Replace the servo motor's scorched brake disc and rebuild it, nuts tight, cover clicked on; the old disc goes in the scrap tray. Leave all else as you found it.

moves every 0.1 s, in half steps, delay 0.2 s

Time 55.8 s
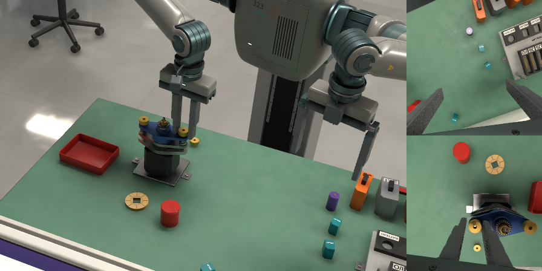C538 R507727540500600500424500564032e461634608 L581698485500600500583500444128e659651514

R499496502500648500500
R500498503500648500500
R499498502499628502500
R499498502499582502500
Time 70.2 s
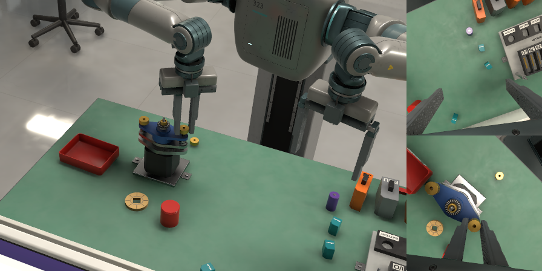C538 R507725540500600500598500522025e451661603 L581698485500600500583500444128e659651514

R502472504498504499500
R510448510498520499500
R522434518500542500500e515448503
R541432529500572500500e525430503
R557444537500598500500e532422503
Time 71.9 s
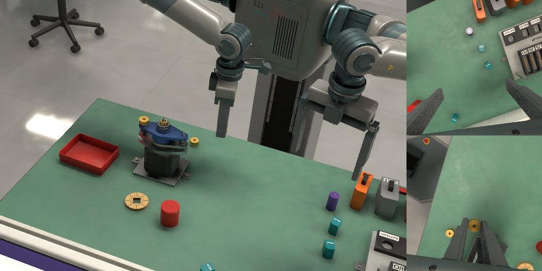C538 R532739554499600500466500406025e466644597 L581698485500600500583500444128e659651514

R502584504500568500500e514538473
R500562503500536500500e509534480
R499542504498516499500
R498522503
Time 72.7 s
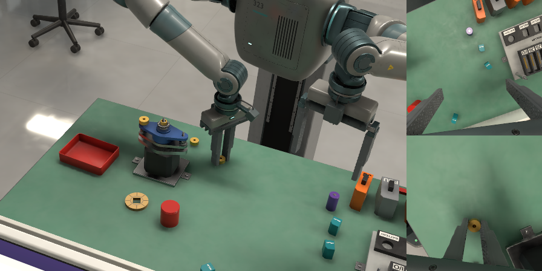C538 R533760555500600500419500441042e468651592 L581698486500600500583500444128e659651514

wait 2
R499486502
R499468502499504502500
R497438500499516502500
R493414503500536500500
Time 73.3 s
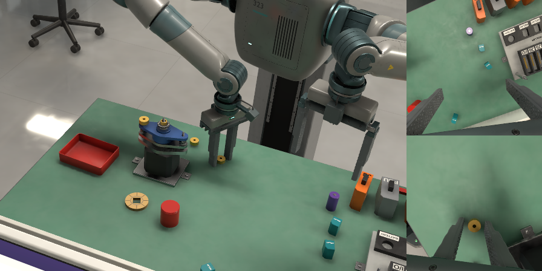C538 R533759555500600500419500441042e468650593 L581698485500600500583500444128e659651514

R484392501500568500500e497424539
R476382500500596500500e500412549
R464378499500618500500e502406557
R453382497500628500500e499410565
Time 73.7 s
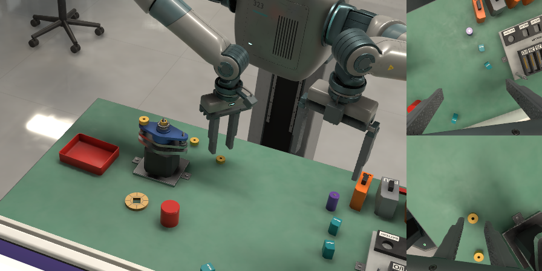C538 R532744555500600500406500465042e468637599 L581698485500600500583500444128e659651514

R439388496500630500500e496416568
R429396494500632500500e497422571
R415404492500632500500e496432568
R405416492500632500500e496440565
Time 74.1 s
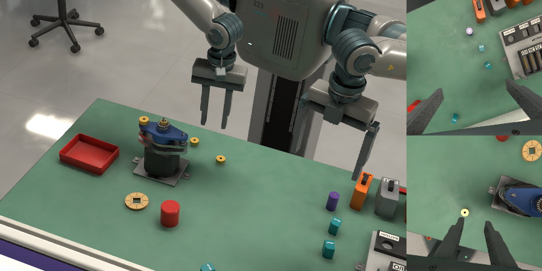C538 R523724554500600500408500540042e467622612 L581698486500600500583500444128e659651514

R395432490500632500500e496452558
R388448490500632500500
R382474488500632500500e478492536
R383500489499630502500e456524521
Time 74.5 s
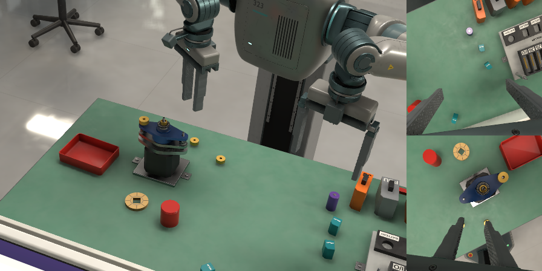C538 R506710552500600500466500594042e467612623 L581698486500600500583500444128e659651514

R396538491499618502500e456538504
R417568493499602502500
R446582497500570500500
R473580501502542501500
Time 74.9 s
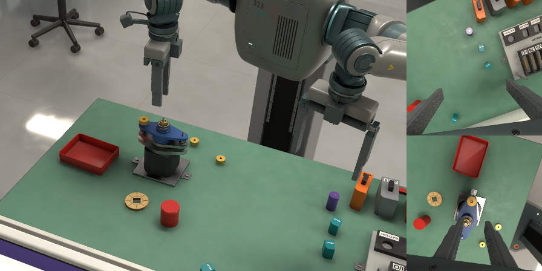C538 R487712550500600500540500592042e460616626 L581698486500600500583500444128e659652514

R491564503
R498542503499506502500
R499522504
R500508503497500500460
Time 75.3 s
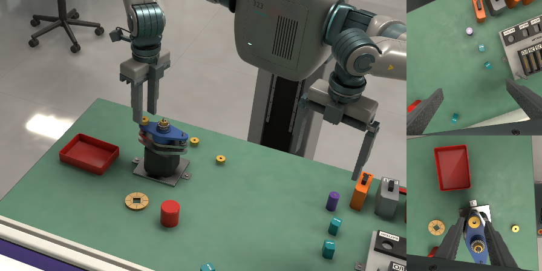C538 R482725549500600501562499578042e459620622 L581698485500600500583500444128e659652514

R500500503500500500460
R500498503500500500473
hold
hold
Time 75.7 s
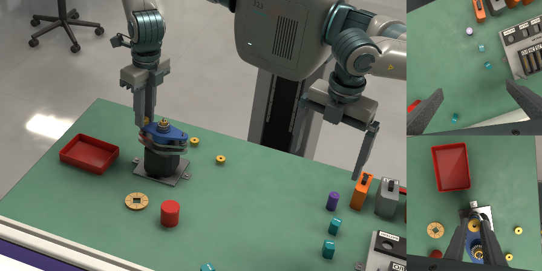C538 R482727550500600500562500578024e459620622 L581698486500600500583500444128e659652514

hold
R500498503500450500500e467536499
R500498503500400500500
R500498503500364500500
R499498502501354498500
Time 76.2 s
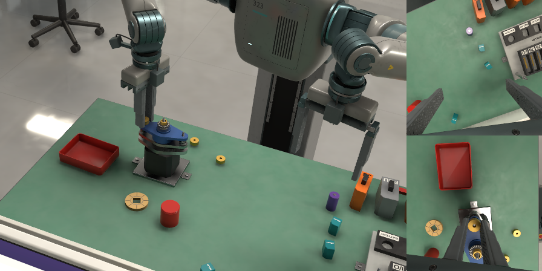C538 R482727550499600500541500591024e455624623 L581698485500600500583500444128e659651514

R499498502501352498500
R499498502501352498500
R500498500501352498500
R500498500501352498500
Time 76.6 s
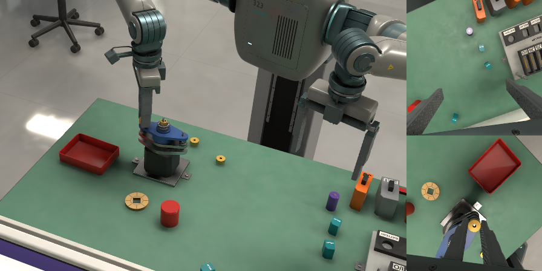C538 R482727550499600500455499590024e448633623 L581698486500600500583500444128e659651514

R500498500500352500500e476546496
R501498498498352499500
R501498498500354500500
R501498498501356498500e486536495
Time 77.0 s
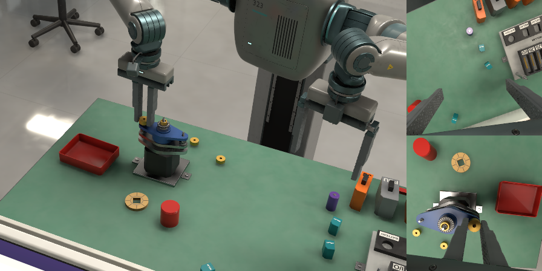C538 R481727550499600500402499521024e443641624 L581698486500600500583500444128e659651514

R501498498501358498500
R503498500501358498500
R503498500500358497500
R503498500500358497500e489534495
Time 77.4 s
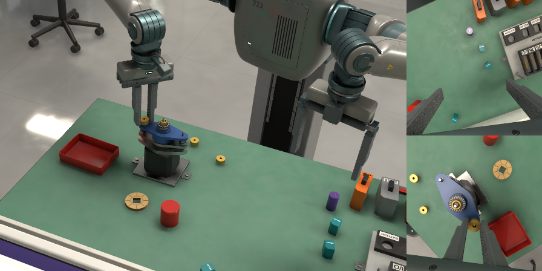C538 R481727550499600501421500439024e441647623 L581698486500600500583500444128e659651514

R503498500500358497500
R504498501501358498500
R504498501501358498500e495528494
R504498501501360498500
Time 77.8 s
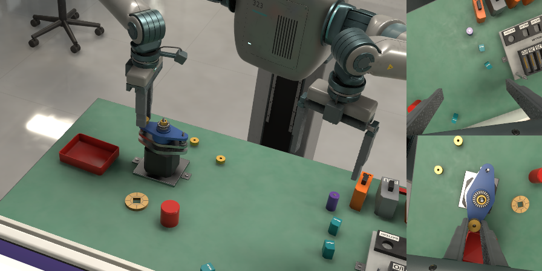C538 R481727550499600500494500400024e438652623 L581698486500600500583500444128e659651514

R504498501501360498500
R504498501501358498500
R503498502503358500500e499522492
R503498502503358500500
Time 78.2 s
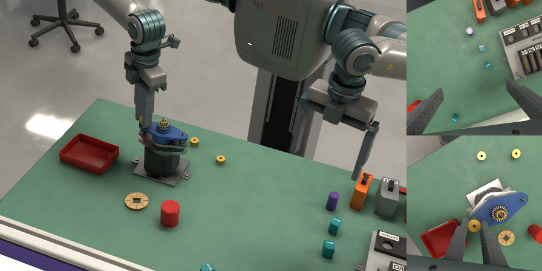C538 R481727549499600499571500430024e437657623 L581698486500600500583500444128e659652514

R503498502502376501500
R502498504500420500500
R502498504500482500510
R502498504500552500508
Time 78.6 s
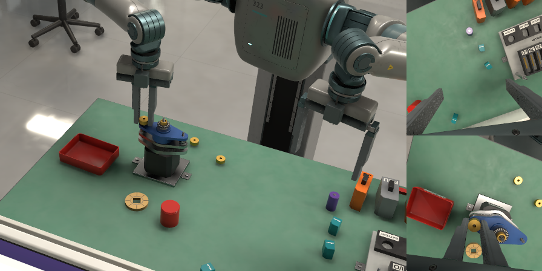C538 R481727549500600500600500496024e437660622 L581698486500600500583500444128e659652514

R502498504500604500500e507482497
R500498503500630500500
R499498502500638500500
R499498502498640499500
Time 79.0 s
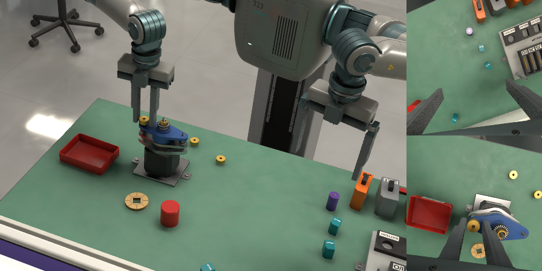C538 R482727550499600500588501452032e437657622 L581698486500600500583500444128e659652514

R499498502498642499500e507476500
R500498503498642499500
R499496504500642500500
R499498504500640500500
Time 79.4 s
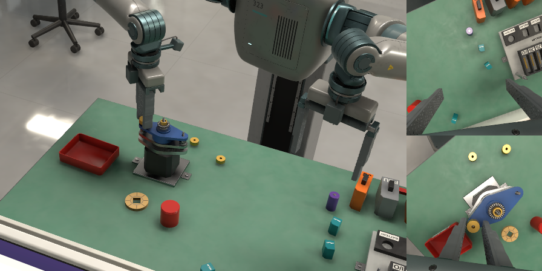C538 R482726549500600500521500402032e438653623 L581698486500600500583500444128e659651514

R499498502500640500500e511474498
R499500502499640502500
R500498503499640502500
R502498504497642500500e514468500
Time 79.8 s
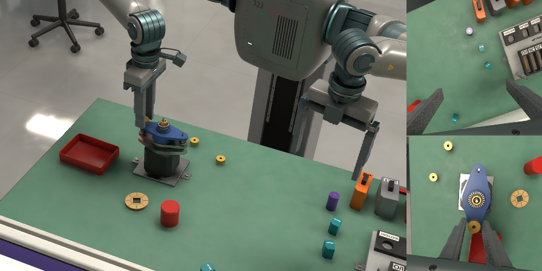C538 R481727549500600500440500420032e440648623 L581698485500600500583500444128e659651514

R500498503498642499500
R499498502498642499500
R499498502500640500500
R499498502500642500500e519466497
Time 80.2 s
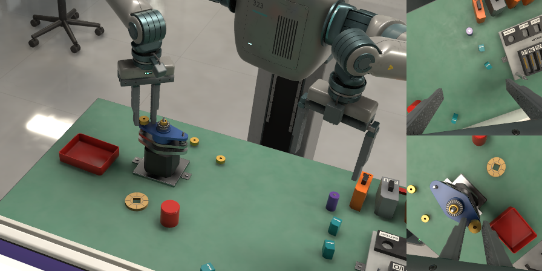C538 R482727549500600500400500493032e442643623 L581698486500600500583500444128e659651514

R500496503499644502500
R499496504499646502500
R499498504499646502500
R499498504498648499500e528460498
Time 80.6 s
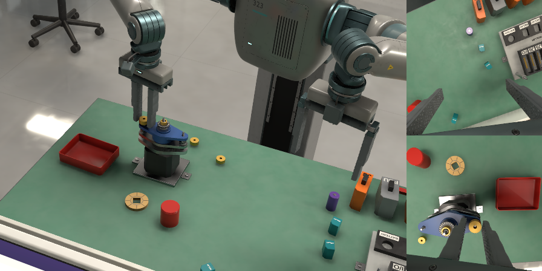C538 R482726549499600500430499572032e446636623 L581698486500600500583500444128e659651514

R499500502498648499500
R499498502500648500500
R500498503500648500500
R500498503500620500500
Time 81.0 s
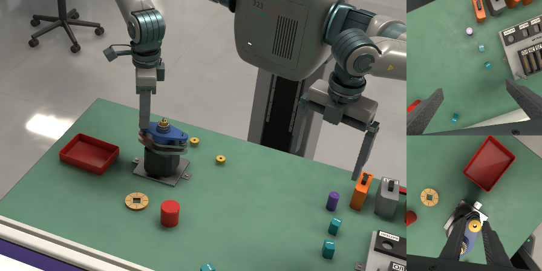C538 R482727549500600500512500599032e451629623 L581698486500600500583500444128e659651514

R500498503499574502500
R499498504500504500468
R499498504500434500500
R498498503500382500500e468540500
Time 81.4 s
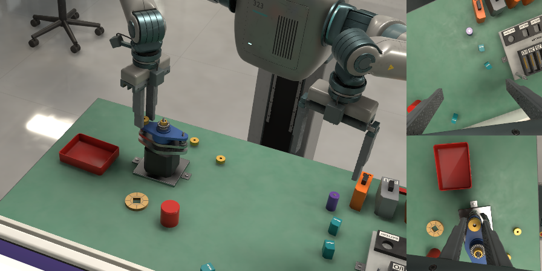C538 R482726549499600500559500580027e455624623 L581698486500600500583500444128e659651514

R498498503500358500500
R498498503500352500500
R497498500500352500500
R497498500500352500500e472548495
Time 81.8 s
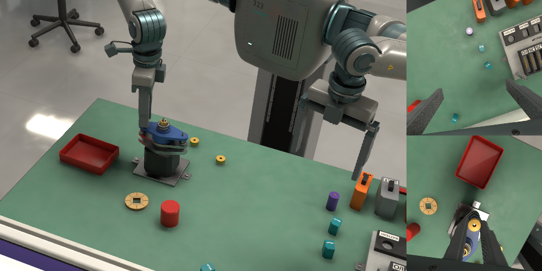C538 R482726550499600500487500599025e449631624 L581698486500600500583500444128e659651514

R498498499500352500500
R498498499500352500500
R498498499500354500500
R500498497500356500500e485538494
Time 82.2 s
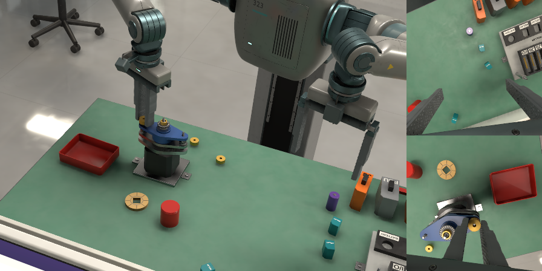C538 R482726550499600500415499552025e444638624 L581698486500600500583500444128e659651514

R501498498500358500500
R501498498500358500500
R502498497498360499500
R504498498500358497500e489534495
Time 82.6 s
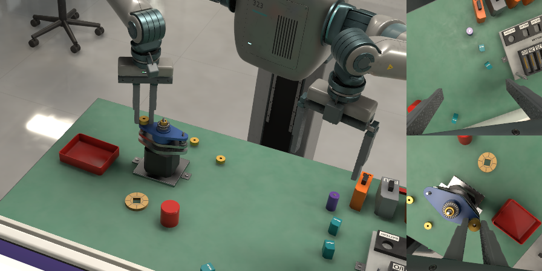C538 R481726550499600501405499469024e441645623 L581698486500600500583500444128e659651514

R504498498500358497500
R504498498500358497500
R506498499500358497500e492530494
R506498499501358498500
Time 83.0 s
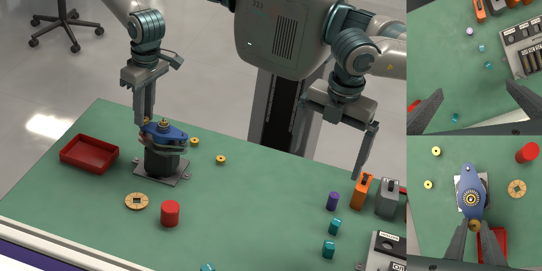C538 R481726550499600500461500408024e439650623 L581698486500600500583500444128e659652514

R504498501501358498500
R504498501501358498500
R506498502501358498500e495528494
R505498503501358498500
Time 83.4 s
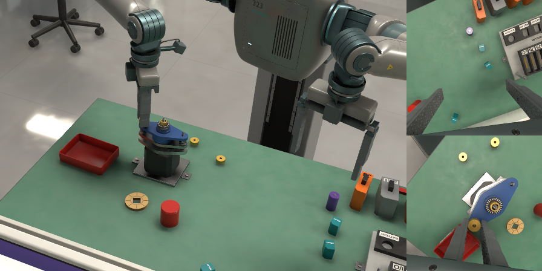C538 R481726550499600500544500410024e438655623 L581698486500600500583500444128e659651514

R505498503501358498500
R505498503501360498500e499524492
R503498502503392500500
R502498504500438500500
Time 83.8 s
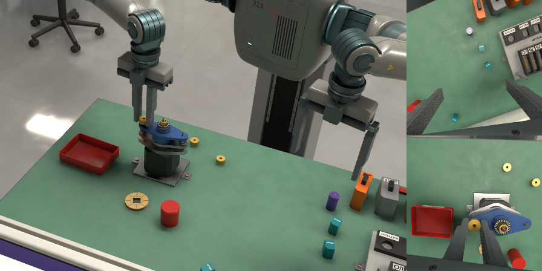C538 R481726549499600500597500474024e437659622 L581698485500600500583500444128e659651514

R502498504
hold
hold
R502500504500548500510
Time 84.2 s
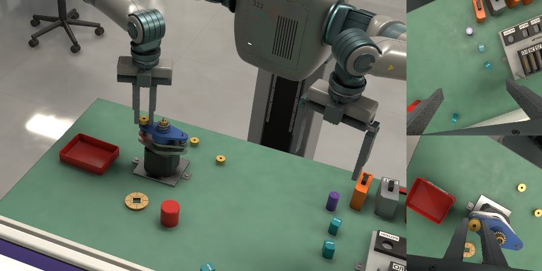C538 R481726549500600500600500501024e437660622 L581698485500600500583500444128e659651514

R502502504500596500508
R500502503500630500500e507484497
R500500503500638500500
R499498502498640499500
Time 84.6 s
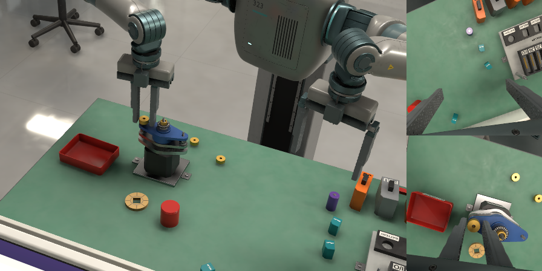C538 R482727550499600500591501458032e437659622 L581698486500600500583500444128e659651514

R500498503498642499500e507476500
R499498504498642499500
R500498503500642500500
R500498503500640500500
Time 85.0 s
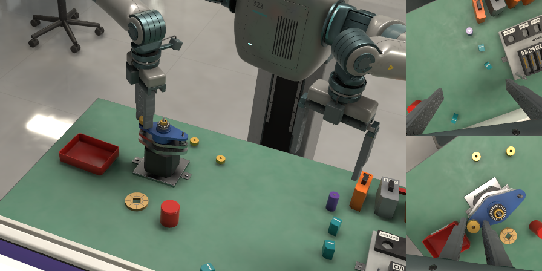C538 R482727550500600500527500404032e438654623 L581698486500600500583500444128e659651514

R499498502500640500500e510474500
R499498502497640500500
R499498502497640500500
R500498503498640499500
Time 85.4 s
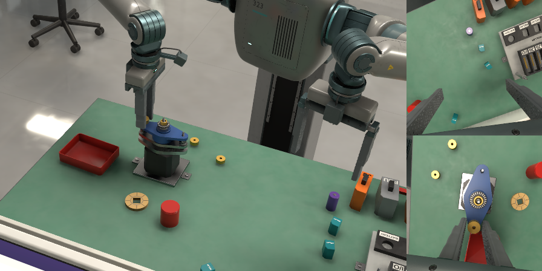C538 R482727549500600500446500416032e440649623 L581698485500600500583500444128e659651514

R500498503500642500500e514472498
R499498504500642500500
R500498503500642500500
R500498503497642500500e517466500
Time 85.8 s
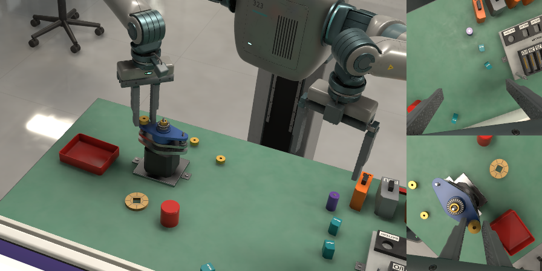C538 R482727549500600500401500486032e442644623 L581698486500600500583500444128e659651514

R500498503497642500500
R499498502500644500500
R499498504500646500500e525462496
R498498503500648500500
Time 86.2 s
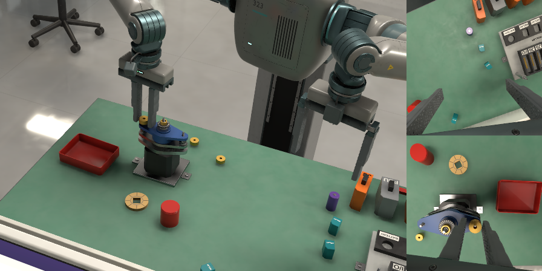C538 R482727549500600500425500566032e445638624 L581698486500600500583500444128e659651514

R499496502499648502500
R500498503500648500500
R500498503498648499500e536456494
R499498504498634499500
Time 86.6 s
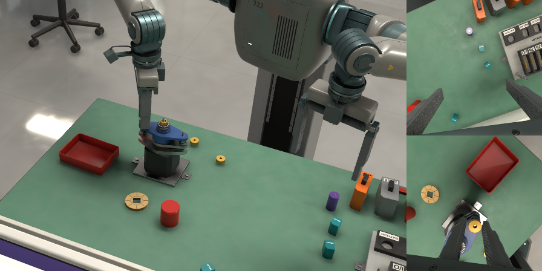C538 R482727549499600500505500600032e449631623 L581698486500600500583500444128e659651514

R499498504500588500500
R499498504500528500468
R499498502500452500500
R499500504500396500500
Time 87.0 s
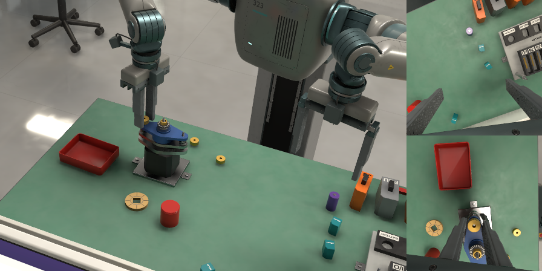C538 R482727549500600500560500580025e454625623 L581698486500600500583500444128e659651514

R499500502500364500500
R499498502500354500500
R499498502500352500500e471548497
R499498502500352500500
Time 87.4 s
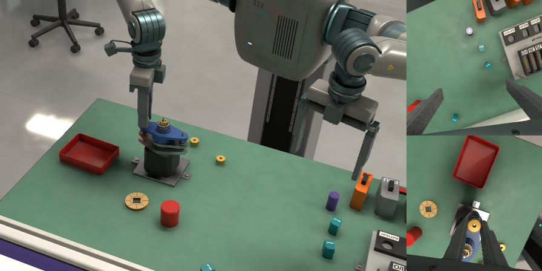C538 R482727550500600500494500600025e449631624 L581698486500600500583500444128e659651514

R497498500500350500500
R498498499500352500500
R498498499500354500500e483542493
R500498497500356500500
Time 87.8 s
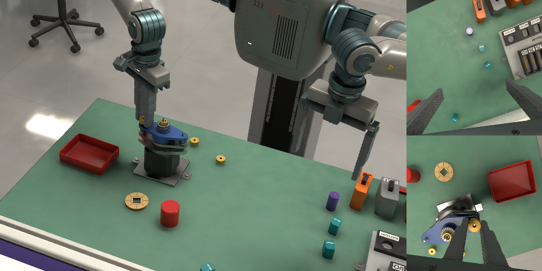C538 R482727550500600500418500558025e444639624 L581698486500600500583500444128e659651514

R501498498500358500500
R501498498500358500500e487536494
R501498498500358500500
R502498497498358499500
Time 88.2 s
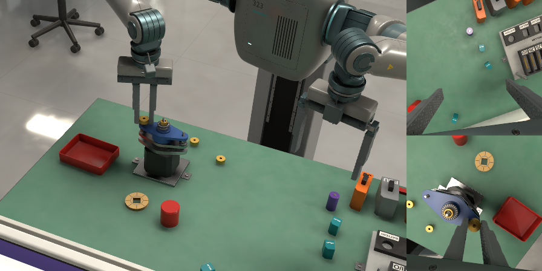C538 R481727550499600501403499476025e441645623 L581698486500600500583500444128e659652514

R504498498498358499500e490532493
R504498498500358497500
R506498499501358498500
R506498499501358498500e493532493
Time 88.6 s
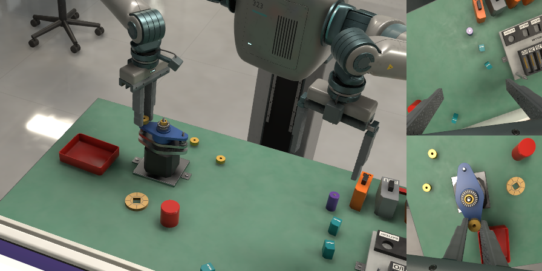C538 R481726550499600500455500411025e439650623 L581698486500600500583500444128e659651514

R504498501501358498500
R504498501501358498500
R506498502501358498500e496528492
R506498502501360498500
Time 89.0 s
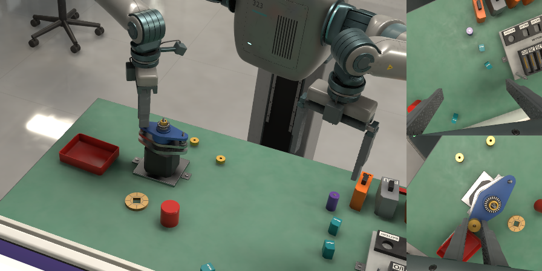C538 R481726550499600500538500408025e438655623 L581698486500600500583500444128e659651514

R505498503501358498500
R505498503503358500500e499524492
R505498503503380500500
R502498504502424501500
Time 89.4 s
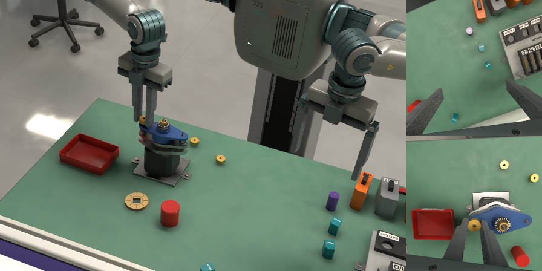C538 R481726549499600499595500468025e436659622 L581698485500600500583500444128e659651514

R502498504500488500510
R502498504500556500508
R502498504500608500500e507484497
R500498503500632500500
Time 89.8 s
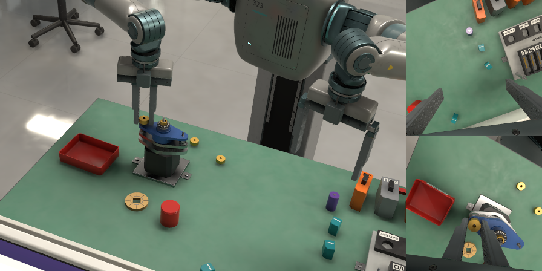C538 R482726549500600500599500487033e436660622 L581698486500600500583500444128e659651514

R500498503500640500500
R499498502500640500500e507476500
R499498502498642499500
R499498504498642499500
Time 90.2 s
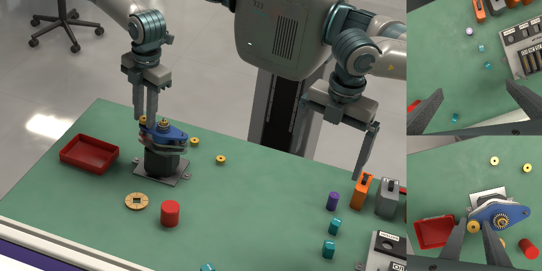C538 R482726549499600500558500419033e438656622 L581698486500600500583500444128e659651514

R500498503498640499500e507478500
R500498503500640500500
R499498502500640500500
R500498503500642500500e510474500
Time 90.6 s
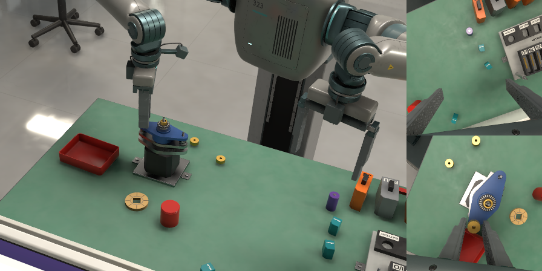C538 R482726549500600500477500403033e439652623 L581698486500600500583500444128e659651514

R500500503499642502500
R500498503499640502500
R500498503497640500500e514470500
R498498503498640499500
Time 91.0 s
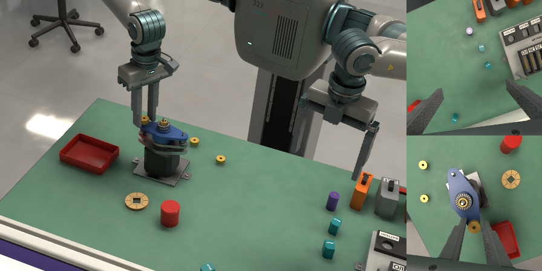C538 R482727549499600500411500454033e441647623 L581698486500600500583500444128e659651514

R498498503498642499500
R498498503500642500500e518466498
R500498503500644500500
R500498503499646502500
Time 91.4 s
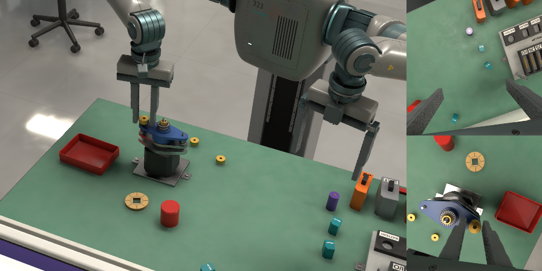C538 R482727550500600500407500537033e443641624 L581698486500600500583500444128e659652514

R500498503499648502500
R500498503499648502500e527460497
R500498503498648499500
R500498503498648499500
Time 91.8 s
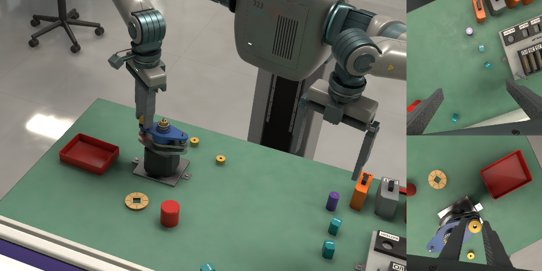C538 R482727550499600500470500596033e447634623 L581698486500600500583500444128e659651514

R498498503500648500500e536456494
R499496502500616500500
R499496502500568500500
hold
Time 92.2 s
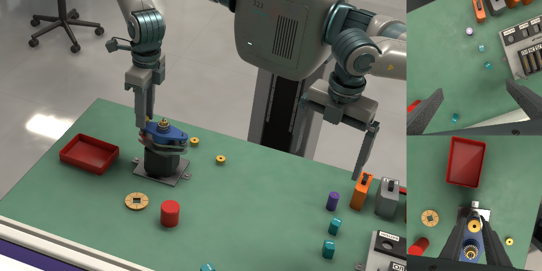C538 R482726549500600500553500585033e453626623 L581698486500600500583500444128e659651514

hold
hold
R500500503500492500467
R500500503500450500500
